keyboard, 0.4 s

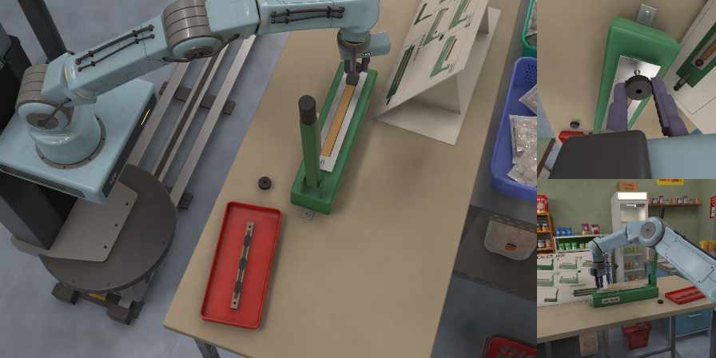R 144 1220 905, 0 100 0, 99 0 15, 26. Base. Camera 1329, -3 89 46, 100 3 0

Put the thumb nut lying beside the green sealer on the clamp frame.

> f2 x6
